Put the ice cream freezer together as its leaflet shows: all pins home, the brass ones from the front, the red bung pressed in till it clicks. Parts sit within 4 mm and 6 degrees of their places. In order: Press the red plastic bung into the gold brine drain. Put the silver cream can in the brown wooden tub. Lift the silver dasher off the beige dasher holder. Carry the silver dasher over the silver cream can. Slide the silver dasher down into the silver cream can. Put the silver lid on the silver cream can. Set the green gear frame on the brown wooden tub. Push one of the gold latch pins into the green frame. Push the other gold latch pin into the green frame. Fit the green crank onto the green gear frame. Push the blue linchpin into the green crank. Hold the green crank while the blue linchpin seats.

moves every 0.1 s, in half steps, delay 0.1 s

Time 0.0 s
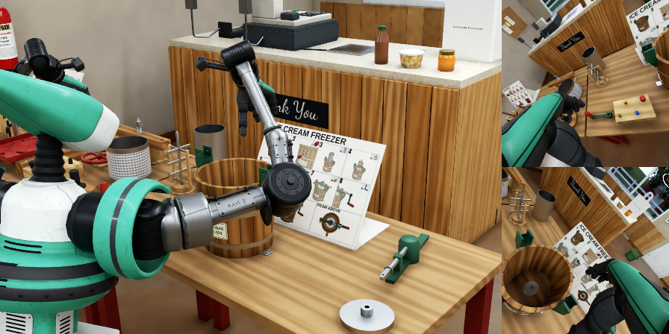C521 R494616620500600500535500594096t515488623i521606624m504606625r487607622l472604602e511629543 L380617646499600499465499406096t515512623i521394624m504394625r487393622l472396602e309626620

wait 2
Li501500500r500511501l500502501
Li502500500m501500500r500542494l502524507
Li502500500m502500500r502563467l506554496
Lr503551448l507561468
Lr502523457l505538455
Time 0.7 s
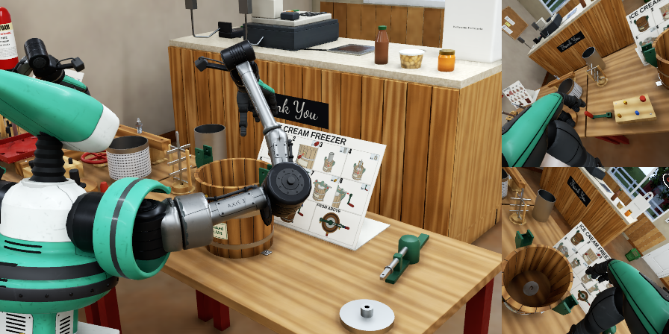C521 R494616620500600500535500594096t515488623i521606624m504606625r487607622l472604602e511629543 L380617646499600499465499406096t515512623i523395624m505394625r488450602l476438605e309626620

Ll501510466
Ll500499484
Li501502501r500499495
L510510502503506497500t500494501i501509501m500506500l501500496
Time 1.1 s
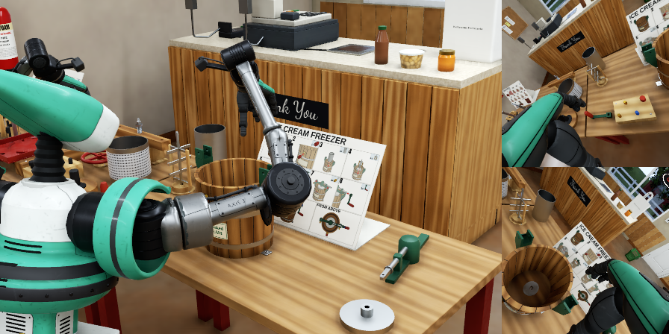C521 R494616620500600500535500594096t515488623i521606624m504606625r487607622l472604602e511629543 L380617646499600499465499406096t515512623i523395624m506394625r490460569l478461561e309626620

L522528508505514493500t500489501i500514501m500512500e477510490
L537550514510522490500t500489501i500512500m500512500e469522487
R499498498 L550566521512528486500t500488500i500510500m500512500e473540489
L561578525510530487500t500487500i500511500m500512500
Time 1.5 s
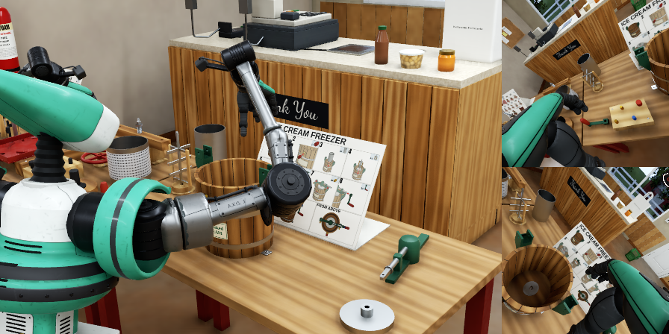C521 R494616620500600500535500594096t515488623i521606624m504606625r487607622l472604602e511629543 L386625648505600504454506411078t515501624i524409625m506406625r490460566l479461559e304631618

L565582527510526490500t500487500i500512500m500512500
L567584526508520491500t500487500i500511500m500512500e511556504
L567584526507514492500t500489500i500505500m500511500
L567586526503508497500t500497500i500505500m500505500
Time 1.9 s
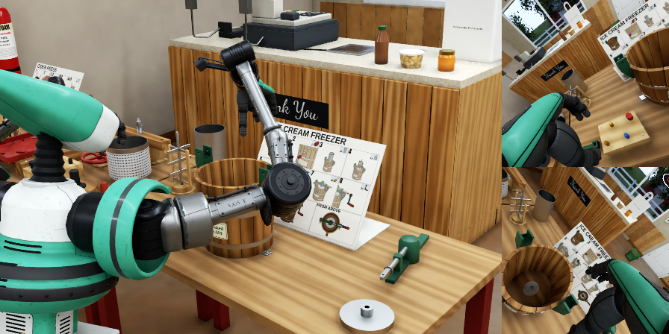C521 R494616620500600500535500594096t515488623i521606624m504606625r487607622l472604602e511629543 L401643654513599508440515421048t515485624i524423626m506421625r490460566l479461559e307642619

L567586526t500498500m500504500
L568584524498498504500t500501500i500502500m500501500
L570584523496492508500t500494499i500503499m500504499r500500499l500500499
L569586522494486512500t500498500i500501500m500501500r500501500l500500501
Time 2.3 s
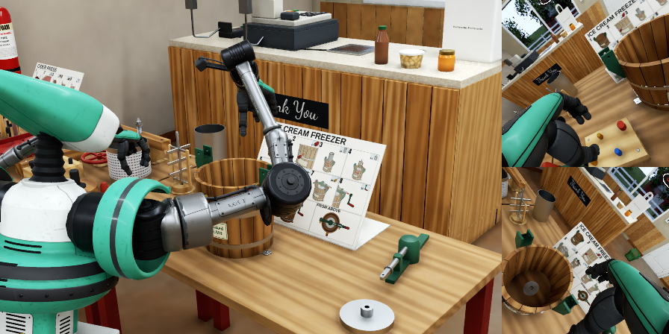C521 R494616620500600500535500594096t515488623i521606624m504606625r487607622l472604602e511629543 L417664660510599507439511421040t515481624i524427625m506427625r490460566l479461559e319649623

L566586521493480513500t500495500i500503500m500502500r500500499l500501500
L555574517493480513500t500500501i500499500m500499500r500500501l500500501e574510509
L540556511493482511500i500499500e558504505
L521532506497488505500
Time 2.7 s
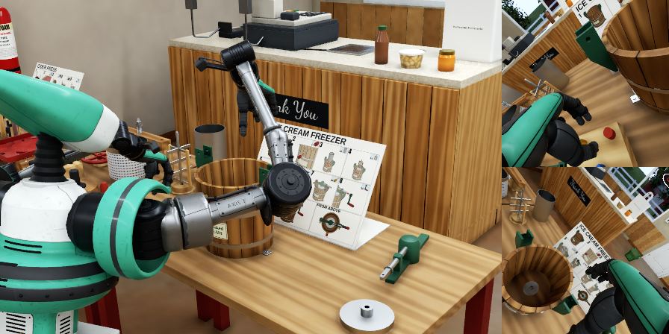C521 R494616620500600500535500594096t515488623i521606624m504606625r487607622l472604602e511629543 L428680664500600501450501414036t515479625i524428625m506427625r490460566l479461560e335652625

L507514502500496503500
Lr500500499
hold
hold
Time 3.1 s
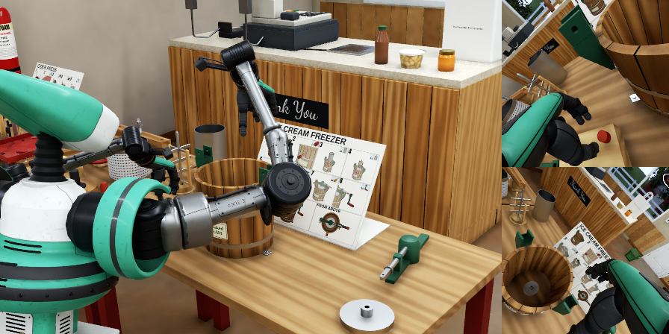C521 R494616620500600500535500594096t515488623i521606624m504606625r487607622l472604602e511629543 L429682664498600501451500413037t515479625i524427625m506427625r490460566l478461560e336653625

L500514500
L500536500
L498548501
L498548501
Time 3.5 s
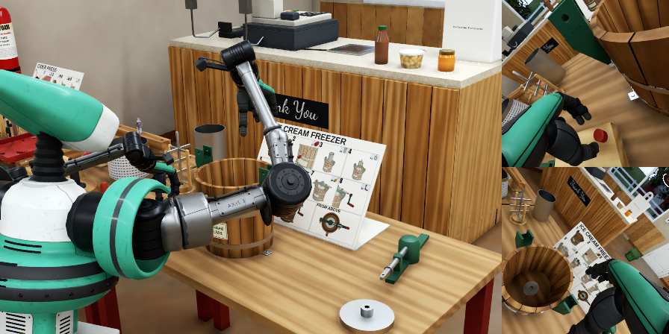C521 R494616620500600500535500594096t515488623i521606624m504606625r487607622l472604602e511629543 L429688664498600501451500413037t515479625i524427625m506427625r490460566l478461560e336655624

L498542501
L500536500
L499524498
L499510498
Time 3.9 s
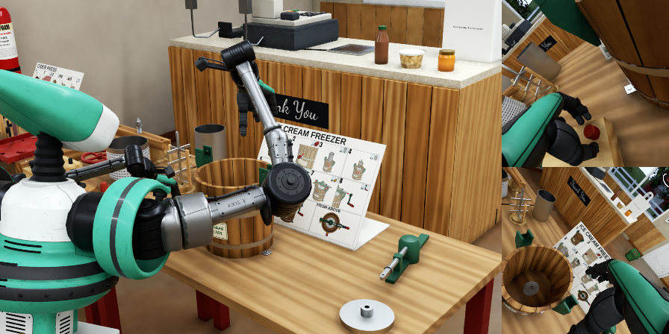C521 R494616620500600500535500594096t515488623i521606624m504606625r487607622l472604602e511629543 L429696664498600501451500413037t515479625i524427625m506427625r490460566l478461560e335659623

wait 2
Lt500495499i500503500m500502500
Lt500493499i500505500m500504500
Li500505500
Lt500496500i500505500m500504500
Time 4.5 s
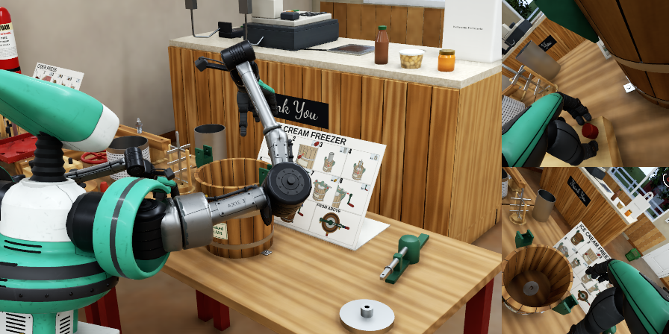C521 R494616620500600500535500594096t515488623i521606624m504606625r487607622l472604602e511629543 L429696664498600501451500413028t515474624i524431625m506430625r490460566l478461560e335659623

Lt500497500i500505500m500504500
Lt500497500i500505500m501504500
Lt500497500i500505500m501504500
Lt500496500i500506500m500504500
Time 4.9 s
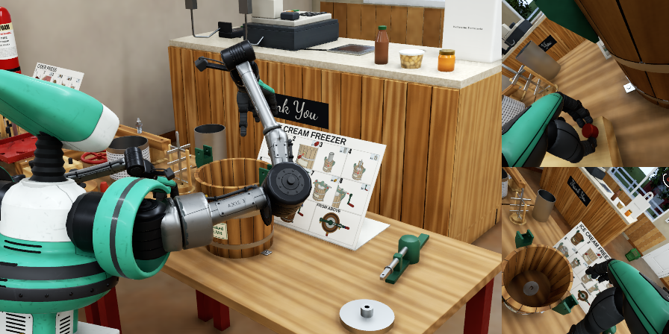C521 R494616620500600500535500594096t515488623i521606624m504606625r487607622l472604602e511629543 L429696664498600501451500413021t515471624i524436626m506434625r490460566l478461560e335659623

Lt500502500i500500499m500504500
Li500499499m500504500
Lt500498499i499503499m500499500
Lt501490498i499507499m500502499r500500499l500500499
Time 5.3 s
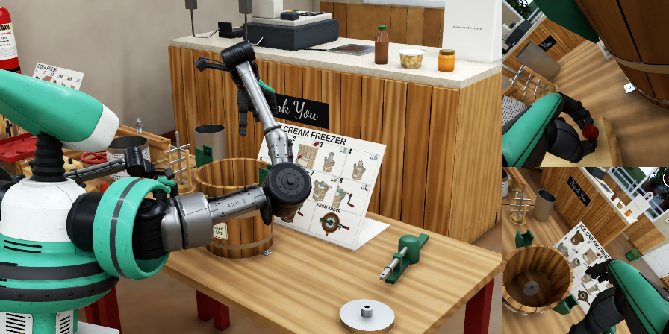C521 R494616620500600500535500594096t515488623i521606624m504606625r487607622l472604602e511629543 L429696664498600501451500413020t515472624i524437625m507437625r490460566l478461560e335659623

Lt501486497i499509499m499504498r500500497l501500497
Lt501486497i499509498m499506498
Lt501486496i498509497r500500497l501499497
L500500500i498510497m500506498r500500497l501500497
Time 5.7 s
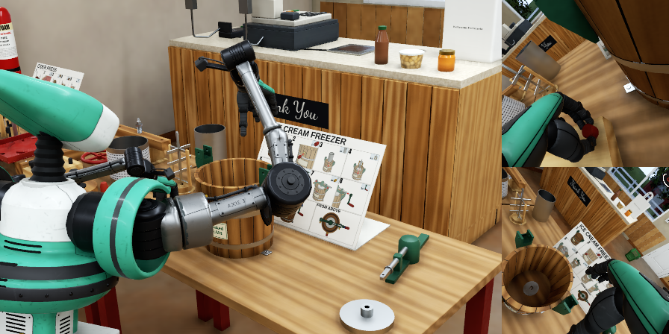C521 R494616620500600500535500594096t515488623i521606624m504606625r487607622l472604602e511629543 L429696664498600501451500413016t514470624i524438626m506438625r490460563l479461557e335659623

Lt502486496l501500498
Lr500500497l500500498
Lt503485496l500500498
L500496500t503484495i498510496r500499497l500500498
L500478500l500499498
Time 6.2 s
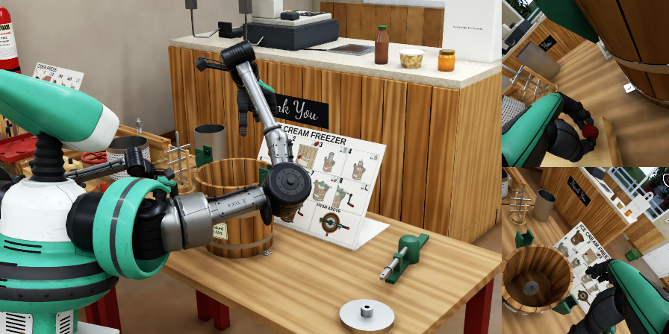C521 R494616620500600500535500594096t515488623i521606624m504606625r487607622l472604602e511629543 L429696664498600501451500413016t515470624i524439626m506438625r490460559l479460553e335659623

L500460497500500497500t502483495m500506497r500499498l500499498e498480507
L499454493502496493500i498511497
L499458486503490487500r500499499l500499499
L501468473504484473500t502483494i498512496
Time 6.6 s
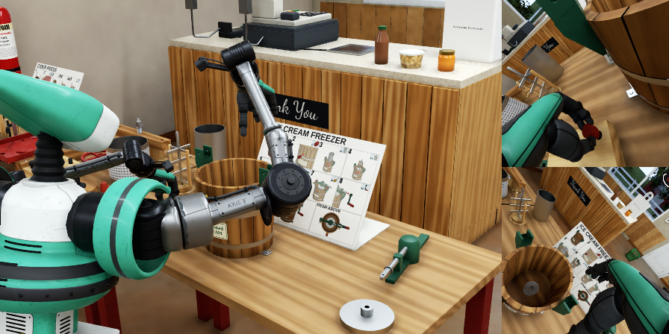C521 R494616620500600500535500594096t515488623i521606624m504606625r487607622l472604602e511629543 L429689663502600502453503412016t515469624i524439626m506439625r490459557l478459552e333656624

L502480465508478462500r499499499
L503488459509476457500t503481494r499499499
L505488455506476454500t503480494m500507498r500498499
L506490454506478454500i497512496
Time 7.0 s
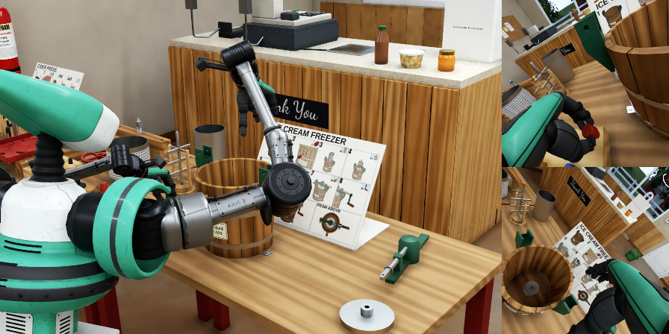C521 R494616620500600500535500594096t515488623i521606624m504606625r487607622l472604602e511629543 L431684654533594511475520405015t514469624i525439626m506439625r490458556l478459551e326664620

L508490455506478454500m500507497r500499500
L508490455507480451500e480542472
L510490451507480451500e488544469
L511492450505480452500e501552466
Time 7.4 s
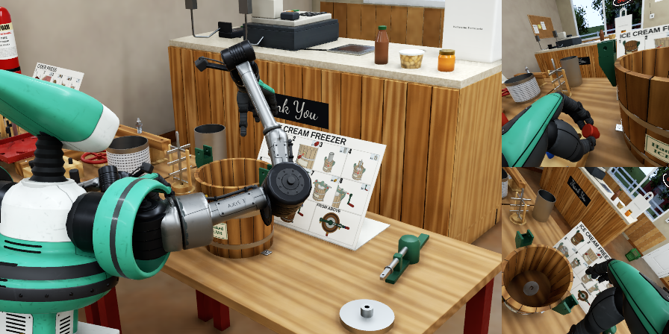C521 R494616620500600500535500594096t515488623i521606624m504606625r487607622l472604602e511629543 L434681646558578522496530405016t514469624i524439626m506438625r490457556l478459551e321673614

L513492449504480451500e508556462
L515492449505480452500e517558461
L515490449505480452500e530556458
L516490446504478453500e540554455
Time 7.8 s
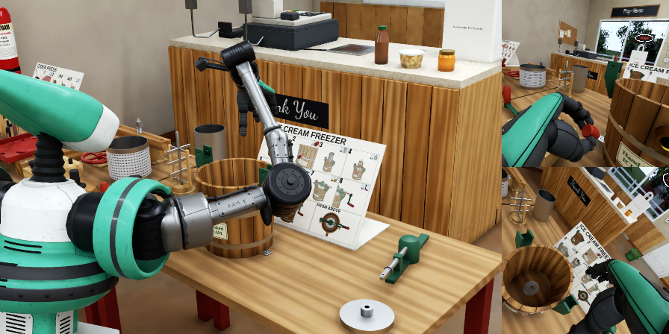C521 R494616620500600500535500594096t515488623i521606624m504606625r487607622l472604602e511629543 L437678636578552535522530407016t514469624i524439626m506438625r490457556l478459551e325685605

L519490444504474453500e555552453
L524488440505472455500
L525486439505470458500t504481493i498513495
L527482437503468459500
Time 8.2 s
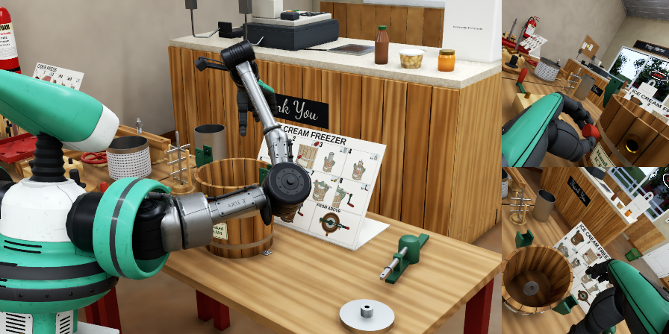C521 R494616620500600500535500594096t515488623i521606624m504606625r487607622l472604602e511629543 L442674624582523552548521415016t514469624i524439626m506438625r490457556l478459551e339696594

L528482436502468465500
L524484447503472475500e583518441
L518486462502478483500e560514444
L509492482e531508465
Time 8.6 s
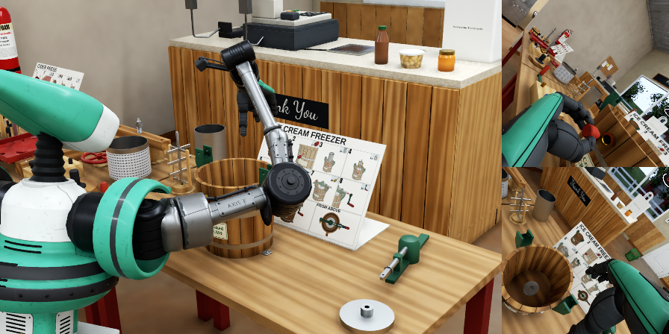C521 R494616620500600500535500594096t515488623i521606624m504606625r487607622l472604602e511629543 L447669611570502571571508430015t515469624i524439626m507439625r490457556l478459551e357701581

L502498496500498497500
hold
Lt504481494i497513495m499506498
L503500500t505475492i497516494m499508497
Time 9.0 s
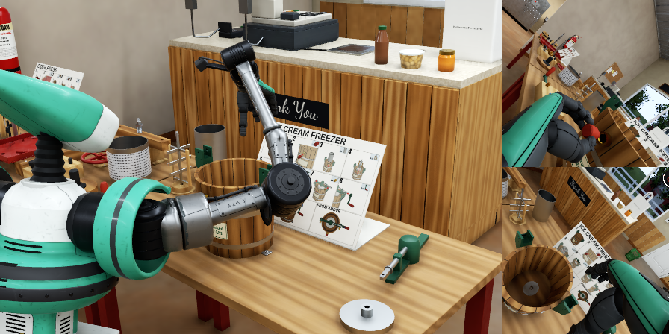C521 R494616620500600500535500594096t515488623i521606624m504606625r487607622l472604602e511629543 L447669611570501572572507431015t515469624i524439626m507439625r490457556l478459551e358701580

L512502508500498500500t506465484i496521491m499514494
L519504518500496500500t506463483i496522490e523488515
L521502519500496500500t506463482i495524490m499515493e523482522
L518500516e521484519
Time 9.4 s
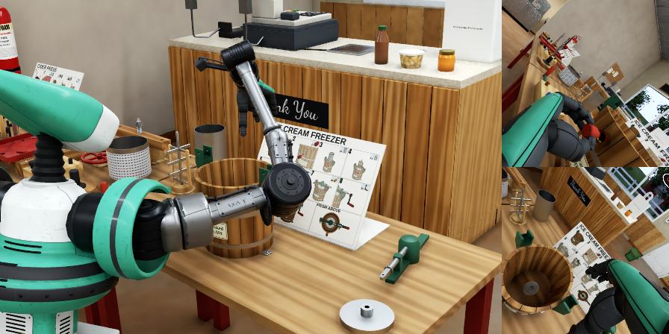C521 R494616620500600500535500594096t515488623i521606624m504606625r487607622l472604602e511629543 L450669613568501573573507432014t515468624i526439625m506439625r490457556l478459551e361699582

L514500512498498501500e515486519
L512502511e512488518
L512498511500500500500e509488518
L510500510e508488517
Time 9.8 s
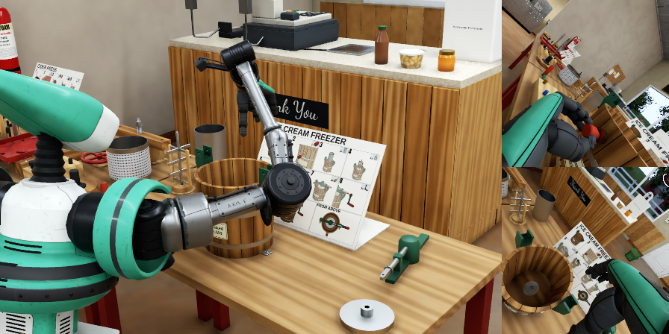C521 R494616620500600500535500594096t515488623i521606624m504606625r487607622l472604602e511629543 L453670616567502574574507433014t517468624i522437626m504440624r490457556l478459551e364696586

L512500511t503464483i498527488e508486517
L513500513e508486517
L513502513e508488517
L514502514e508486517
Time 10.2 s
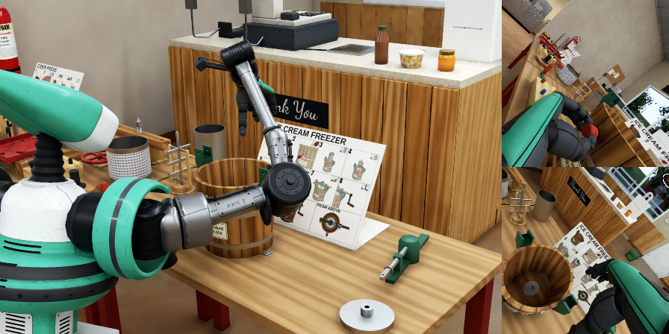C521 R494616620500600500535500594096t515488623i521606624m504606625r487607622l472604602e511629543 L455669618567501574574507433014t516468624i523438626m504440624r490457556l478459551e365694589

L517502517e510486515
L518500519t502464483e510486515
Lt504463482i497523491m501515492e508492509
hold
